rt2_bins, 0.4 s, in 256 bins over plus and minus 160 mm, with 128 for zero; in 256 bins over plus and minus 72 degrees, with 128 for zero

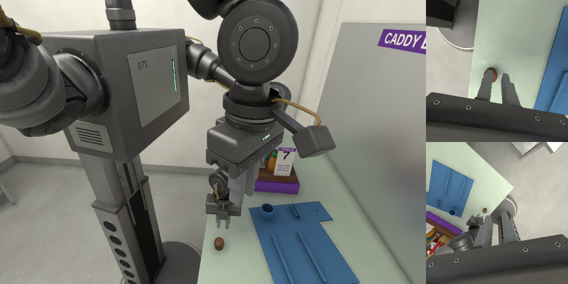R 410 -241 1281, -1 0 -100, -42 -91 0, 18. L 328 -28 903, 0 0 -100, 97 23 0, 18. Base. Camera 440 -473 1507, -27 81 -51, 95 32 0

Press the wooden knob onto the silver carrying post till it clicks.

0 128 128 128 128 128 128 213 126 106 111 128 128 127 213 128 128 128
